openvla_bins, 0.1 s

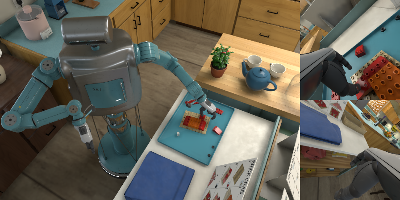R -303 228 1310, 6 63 78, 34 72 -60, 54, tips 15 0 124, 16 95 125, 6 43 74. L 345 99 1522, 5 62 78, -92 -28 28, 28, tips 14 -17 123, 15 -77 125, 7 -43 74. Base. Camera 2130, -6 -62 -78

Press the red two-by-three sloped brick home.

128 128 128 128 128 128 146 128 128 128 128 128 128 128 128 128 128 127 126 128 128 128 78 128 128 128 128 128 128 128 128 128 128 128 128
